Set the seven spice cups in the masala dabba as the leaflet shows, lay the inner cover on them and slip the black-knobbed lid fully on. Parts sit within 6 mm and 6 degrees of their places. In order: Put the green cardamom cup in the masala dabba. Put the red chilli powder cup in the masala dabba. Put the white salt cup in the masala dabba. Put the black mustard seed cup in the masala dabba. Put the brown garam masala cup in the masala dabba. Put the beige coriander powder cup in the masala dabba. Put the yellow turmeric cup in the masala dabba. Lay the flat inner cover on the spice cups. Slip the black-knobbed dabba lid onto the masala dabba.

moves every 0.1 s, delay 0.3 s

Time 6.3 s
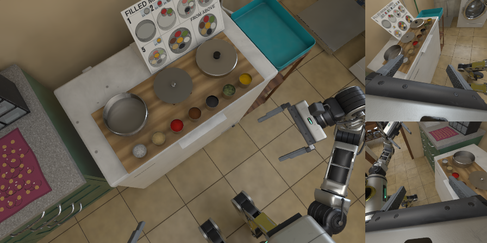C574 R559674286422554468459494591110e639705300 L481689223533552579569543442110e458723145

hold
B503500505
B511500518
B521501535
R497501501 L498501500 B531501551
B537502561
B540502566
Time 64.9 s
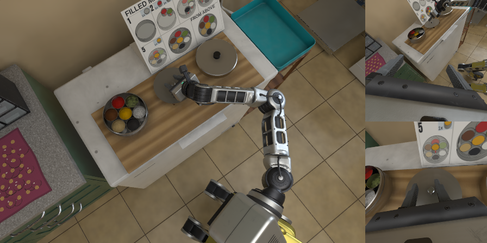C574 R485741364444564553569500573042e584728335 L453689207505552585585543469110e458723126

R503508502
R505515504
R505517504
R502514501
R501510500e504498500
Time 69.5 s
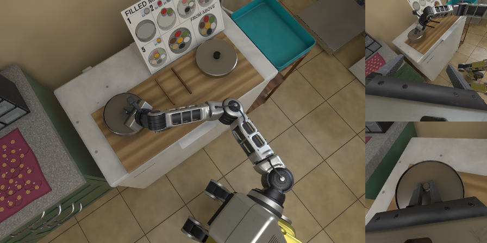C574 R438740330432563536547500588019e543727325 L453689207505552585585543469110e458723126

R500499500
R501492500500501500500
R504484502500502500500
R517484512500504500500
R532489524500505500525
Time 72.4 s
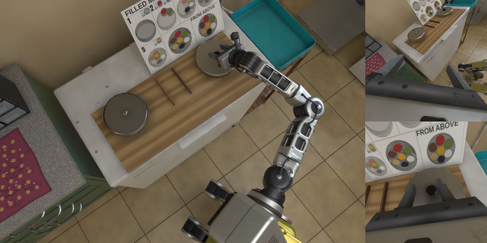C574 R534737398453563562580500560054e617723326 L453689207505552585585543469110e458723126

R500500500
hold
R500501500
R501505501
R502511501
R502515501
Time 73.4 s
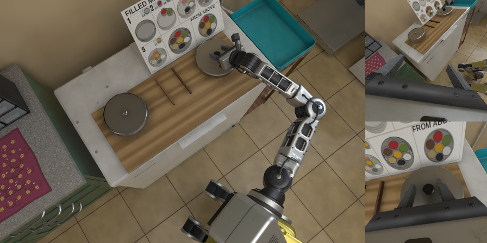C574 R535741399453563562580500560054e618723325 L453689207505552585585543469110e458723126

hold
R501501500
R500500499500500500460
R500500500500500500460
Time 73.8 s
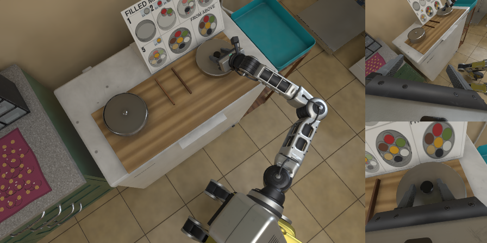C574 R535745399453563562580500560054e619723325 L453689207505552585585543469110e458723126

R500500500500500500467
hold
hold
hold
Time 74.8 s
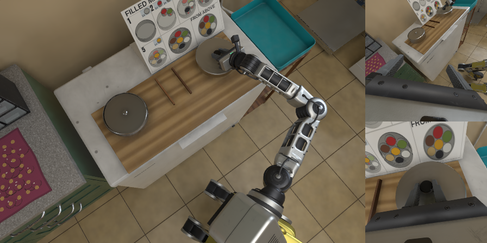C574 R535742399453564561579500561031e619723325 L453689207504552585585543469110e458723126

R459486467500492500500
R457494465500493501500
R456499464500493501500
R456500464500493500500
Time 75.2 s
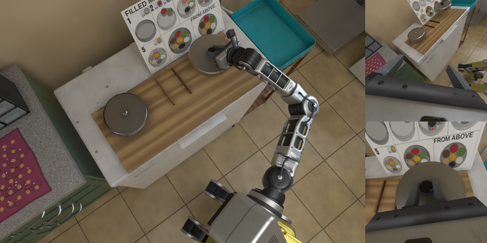C574 R525726390446564555571499571031e611724329 L453689207504552585585543469110e458723126

R456499464500493500500
R457500464500493500500
R457500464500493500500
R457499464500493501500
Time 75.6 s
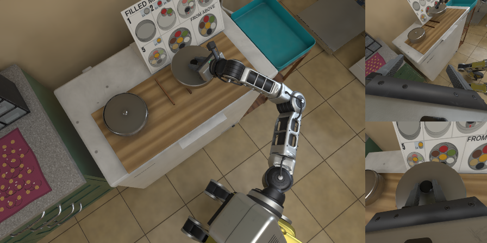C574 R506725375440563549563500578031e600726333 L453689207504552585585543469110e458723126

R457499464500493501500
R457500464500493500500
R456500464500493500500
R457499465500493500500
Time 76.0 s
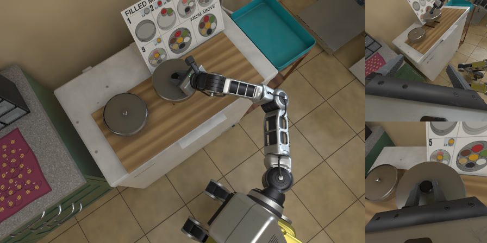C574 R487725360435564542555500584031e585727335 L453689207504552585585543469110e458723126

R460500467500493500500
R464501470500495501500
R475503478500496501500
R486504487500497500500e498482499 Le501500500
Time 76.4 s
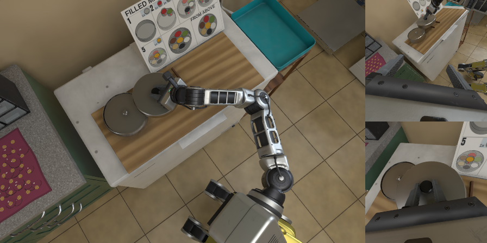C574 R471725346432564536547500588031e567727334 L453689207504552585585543469110e458723126

R495504495500498500500
R500501500
hold
hold
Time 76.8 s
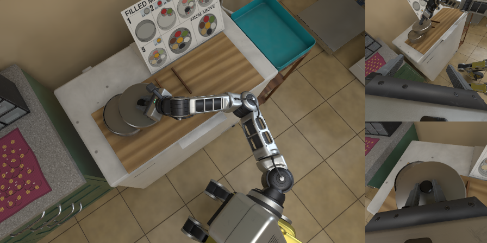C574 R457726335429564531540500592031e558724332 L453689207504552585585543469110e458723126

hold
hold
R491500498
R480500495
R467501492
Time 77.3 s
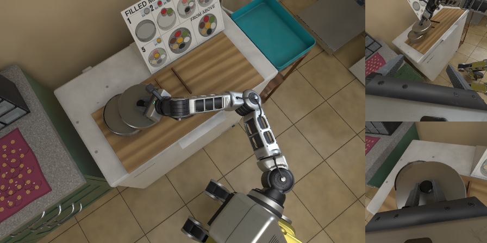C574 R456727334429564530539500592031e559723332 L453689207504552585585543469110e458723126

R461501491
R467506493
R478511495
R490514498
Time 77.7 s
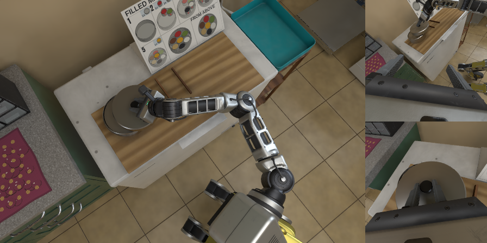C574 R451727333429564530539500592031e552722330 L453689207504552585585543469110e458723126

R497514499
R500512500
R501510500
R501508499
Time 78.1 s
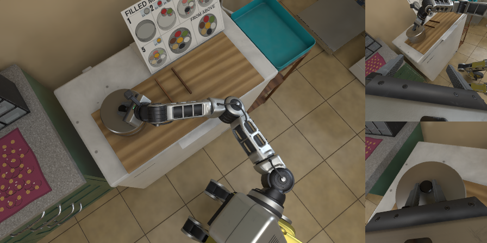C574 R438732330429564530539500592031e543723325 L453689207504552585585543469110e458723126

R500507499
R500504500
R500501500
R500500500
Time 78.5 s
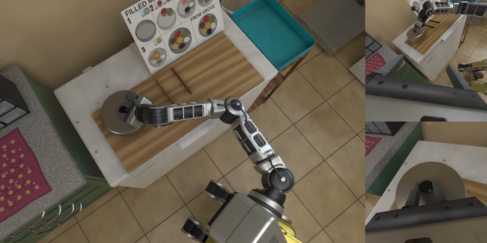C574 R438734330428562531539500592031e544725326 L453689206504552585585543469110e458723126

hold
hold
R500500500500500499521
hold
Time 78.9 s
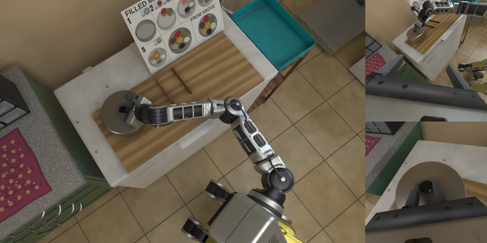C574 R438734330429563530539500592031e544724326 L453689207504552585585543469110e458723126

hold
hold
R502496499
R505489498
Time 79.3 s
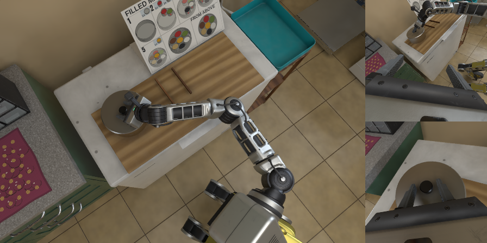C574 R438734330429564530539500592052e543724326 L453689207504552585585543469110e458723126

R512478495
R522468491
R529464488499500500528
R530467487
R525475489
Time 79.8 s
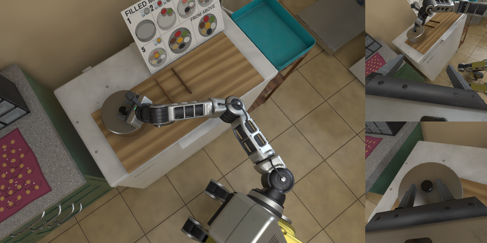C574 R440729329429564530539500592052e544722326 L453689207505552585585543469110e458723126

R517484493
R510491496
R505496498
hold
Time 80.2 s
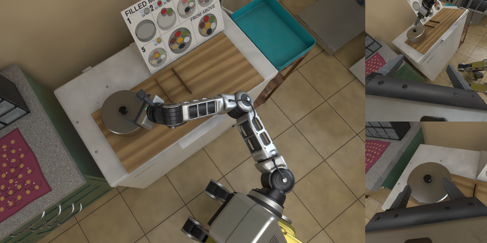C574 R452716324429564530539500592080e550716329 L453689207505552585585543469110e458723126

hold
R500500500
hold
hold
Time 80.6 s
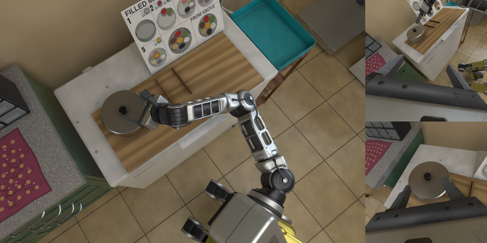C574 R455713323429564530539500592080e552715329 L453689207505552585585543469110e458723126

hold
hold
hold
hold
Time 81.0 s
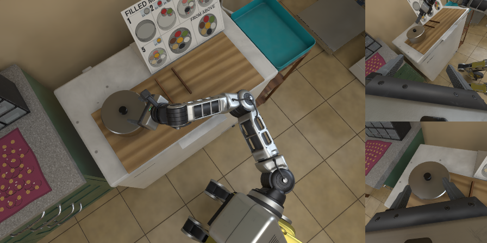C574 R455713323429564530539500592080e552715329 L453689207504552585585543469110e458723126

hold
hold
hold
hold
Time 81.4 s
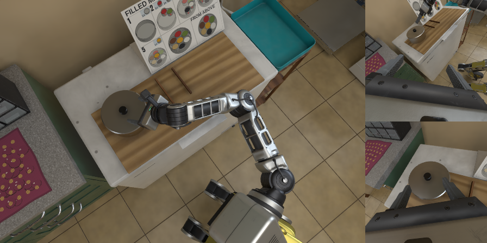C574 R455713323429564530539500592080e552715329 L453689207504552585585543469110e458723126

done
